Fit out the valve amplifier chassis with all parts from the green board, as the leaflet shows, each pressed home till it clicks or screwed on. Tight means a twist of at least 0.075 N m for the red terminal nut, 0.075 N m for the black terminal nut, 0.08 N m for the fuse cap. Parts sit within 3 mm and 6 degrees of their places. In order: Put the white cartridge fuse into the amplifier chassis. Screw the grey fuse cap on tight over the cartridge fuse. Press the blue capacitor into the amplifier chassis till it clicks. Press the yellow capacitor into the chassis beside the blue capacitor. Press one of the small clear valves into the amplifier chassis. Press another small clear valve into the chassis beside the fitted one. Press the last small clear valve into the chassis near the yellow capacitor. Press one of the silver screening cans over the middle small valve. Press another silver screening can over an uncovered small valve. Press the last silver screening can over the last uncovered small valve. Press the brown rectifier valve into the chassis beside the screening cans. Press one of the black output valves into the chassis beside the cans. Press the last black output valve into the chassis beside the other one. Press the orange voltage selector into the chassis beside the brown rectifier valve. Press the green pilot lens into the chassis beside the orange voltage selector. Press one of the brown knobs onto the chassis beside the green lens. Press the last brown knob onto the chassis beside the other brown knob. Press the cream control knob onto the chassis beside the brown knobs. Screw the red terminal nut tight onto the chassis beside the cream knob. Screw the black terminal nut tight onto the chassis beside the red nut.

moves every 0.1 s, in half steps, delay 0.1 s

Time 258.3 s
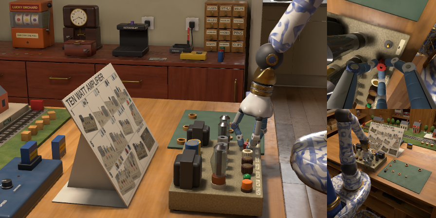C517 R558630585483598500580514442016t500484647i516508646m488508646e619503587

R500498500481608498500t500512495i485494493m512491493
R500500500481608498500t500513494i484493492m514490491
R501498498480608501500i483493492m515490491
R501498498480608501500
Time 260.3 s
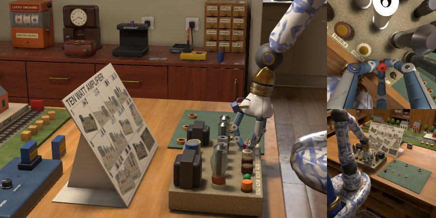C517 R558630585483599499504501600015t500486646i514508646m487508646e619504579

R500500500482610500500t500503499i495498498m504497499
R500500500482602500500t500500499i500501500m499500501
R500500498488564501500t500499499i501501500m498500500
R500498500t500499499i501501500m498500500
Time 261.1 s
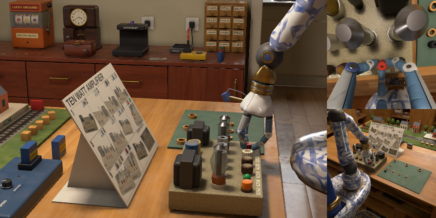C517 R559628585483599500570513570024t500481646i518510647m483511646e621504577

R502490501511434502500
R502494500516406500500
R500496500521394501500t500499500
R500496500521392501500
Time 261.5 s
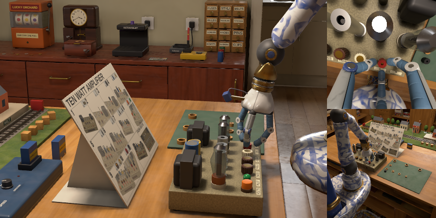C517 R559627585483599499523505597028t500479646i520511646m481511646e623503584

R500498500519392502500
R500498500518394500500
R500500500518394500500
R500500500519392502500
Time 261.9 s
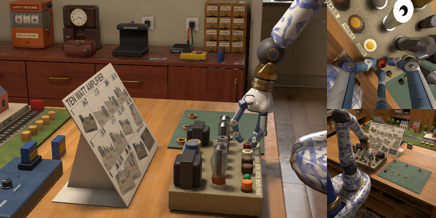C517 R559626585483599500445491583028t500478646i520511646m481511646e623502586

R500500500519392502500
R500498500519394502500
R500498500519394502500
R500500500520392499500
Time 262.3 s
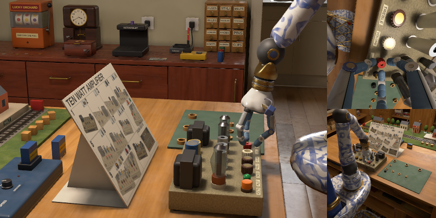C517 R559626585482598499403482515028t500478646i520511646m481511646e623502587

R500500500520392499500
R500500500519392502500
R500500502519394502500
R500500500521392501500i499500500
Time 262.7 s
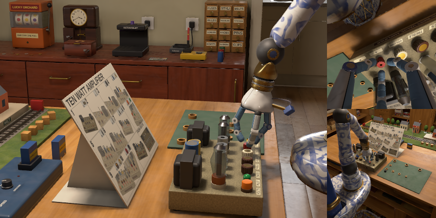C517 R559626585482598499423486438028t500478646i520511646m481511646e623502587

R500500500521392501500
R500500500519392502500
R500500500518392500500
R498500500520392499500
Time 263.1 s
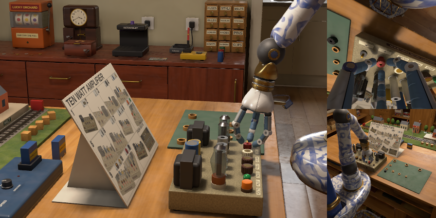C517 R559626585482598499483496402028t500478646i519511646m481511646e623502588

R498500500521392501500
R500502500519392502500t500498500i502501500m498501500
R500504500519392502500
R500504500519396502500
